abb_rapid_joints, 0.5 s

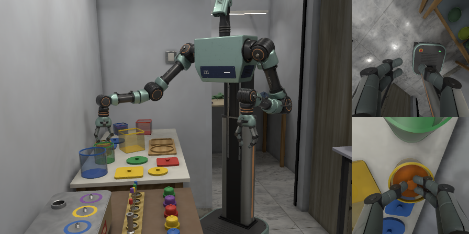R joints 34 25 53 19 -86 14, 574 -476 874, 5 -4 -100, 88 -48 6, 10, tips 0 -13 143, 12 13 145, -12 14 146. L joints -26 11 137 10 -111 98, 262 257 912, 0 0 -100, 0 -100 0, 31, tips 0 24 146, 12 -23 147, -12 -23 147. Torso joints 810. Base. Camera 1544 950 1323, -73 -65 -19, -66 75 -3
T_ROB_R: MoveAbsJ [34.3,25.3,52.9,19.2,-86.5,13.6], vmax, fine, tool0;
T_ROB_R: g_MoveTo 9.7;
T_ROB_R: Set_thumb [0.0,-13.4,143.1];
T_ROB_R: Set_index [11.5,12.8,145.4];
T_ROB_R: Set_middle [-11.5,14.0,145.8];
T_ROB_L: MoveAbsJ [-26.3,10.6,137.4,10.1,-110.5,98.3], vmax, fine, tool0;
T_ROB_L: g_MoveTo 30.6;
T_ROB_L: Set_thumb [0.0,24.5,145.7];
T_ROB_L: Set_index [11.5,-23.2,146.6];
T_ROB_L: Set_middle [-11.5,-23.2,146.6];
Set_torso [810.3];
Set_base [0.0,0.0,0.0];

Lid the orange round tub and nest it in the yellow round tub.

T_ROB_R: MoveAbsJ [34.1,25.8,54.8,19.8,-88.4,14.0], vmax, fine, tool0;
T_ROB_R: g_MoveTo 22.2;
T_ROB_R: Set_thumb [0.0,-21.0,144.1];
T_ROB_R: Set_index [11.5,20.3,145.9];
T_ROB_R: Set_middle [-11.5,20.9,146.2];
T_ROB_L: MoveAbsJ [-26.3,10.6,137.5,10.1,-110.5,98.3], vmax, fine, tool0;
T_ROB_L: g_MoveTo 30.8;
T_ROB_L: Set_thumb [0.0,25.2,146.2];
T_ROB_L: Set_index [11.5,-23.2,147.0];
T_ROB_L: Set_middle [-11.5,-23.2,147.0];
